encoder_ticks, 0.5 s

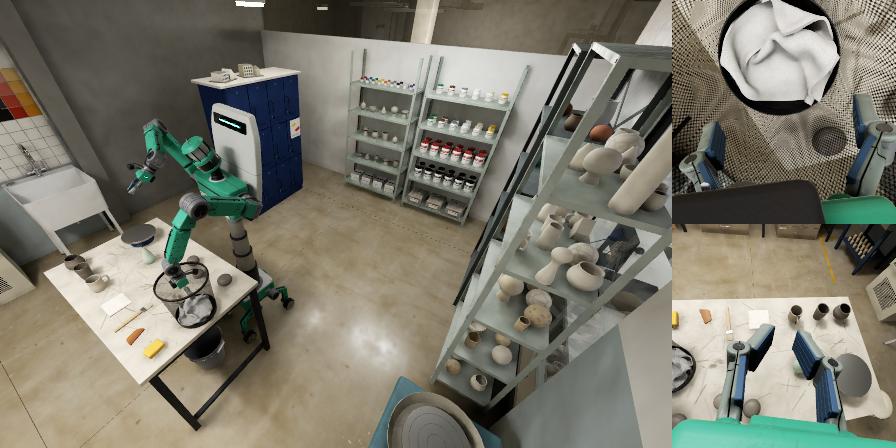R joints 162 24 62 117 -82 -72 93, 457 -133 622, 78 -13 -62, -17 -99 0, 22. L joints 127 7 5 99 -16 -33 9, 508 296 180, -7 1 -100, -4 -100 0, 112. Torso joints 483. Base. Camera 719 1470 1397, -62 -49 -62, -64 77 3
3886,2316,2755,3378,1114,1226,3110,22,3492,2124,2109,3169,1866,1668,2156,112,483,0,0,2048

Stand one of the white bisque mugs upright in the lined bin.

3887,2317,2755,3378,1116,1225,3108,62,3588,2130,2115,3187,1878,1589,2148,103,483,0,0,2048
